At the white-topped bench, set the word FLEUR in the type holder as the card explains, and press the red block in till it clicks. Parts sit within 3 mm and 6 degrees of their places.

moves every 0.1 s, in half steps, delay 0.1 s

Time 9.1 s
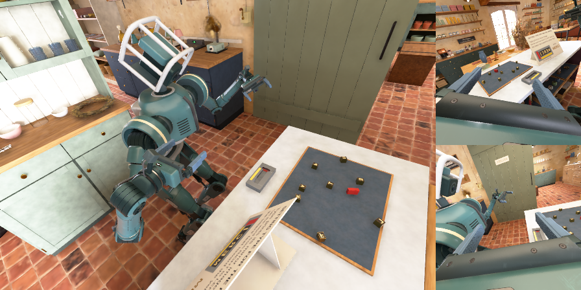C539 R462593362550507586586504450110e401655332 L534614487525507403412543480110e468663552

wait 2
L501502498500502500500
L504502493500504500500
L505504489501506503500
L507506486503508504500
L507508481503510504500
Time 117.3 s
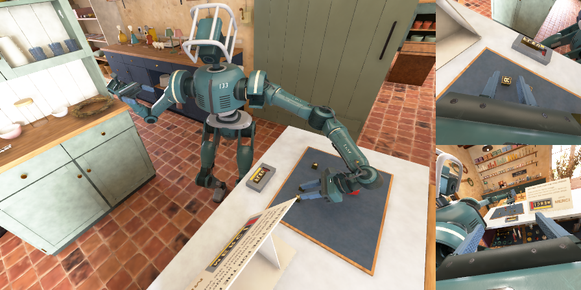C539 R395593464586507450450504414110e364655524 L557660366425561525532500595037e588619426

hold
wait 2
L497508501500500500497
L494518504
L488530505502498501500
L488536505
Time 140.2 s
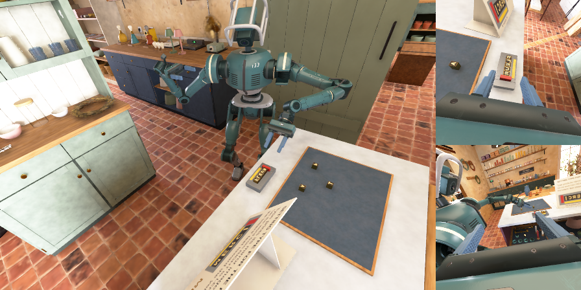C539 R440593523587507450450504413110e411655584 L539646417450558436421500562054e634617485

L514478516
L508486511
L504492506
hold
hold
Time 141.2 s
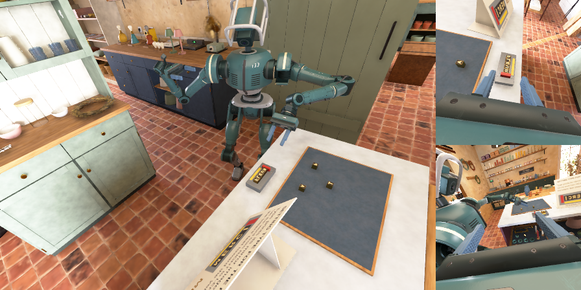C539 R440593523586507450450504414110e411655584 L541643420450558436421500562054e637615487

hold
hold
hold
hold
hold
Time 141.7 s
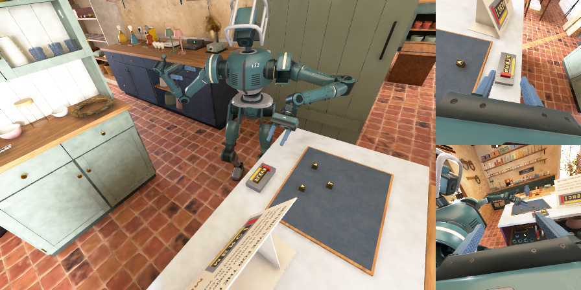C539 R440593523586507450450504414110e411655584 L541643420450558436421500562054e637615487

done
